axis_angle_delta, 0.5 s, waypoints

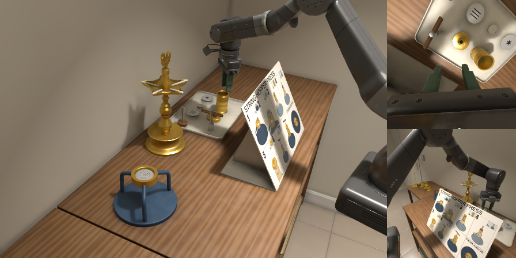R 712 -75 990, 0 0 -100, 81 -58 0, 40. Base. Camera 16 980 1596, 53 -66 -54, -76 -65 4

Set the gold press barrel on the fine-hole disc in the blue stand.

position: 6.3 -7.7 -5.6; rotation: 0.84 -0.51 0.18 0.3; gripper: 6.6
base: 0.0 0.0 0.0
